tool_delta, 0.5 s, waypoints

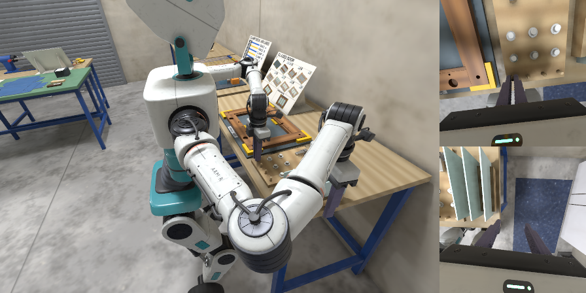R 241 494 403, 0 100 0, 17 0 -99, 68. L 119 606 753, 0 100 0, 28 0 -96, 8. Base. Camera 629, -4 58 81, 100 7 0

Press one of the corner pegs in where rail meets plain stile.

L521463459500500500492 B500500500
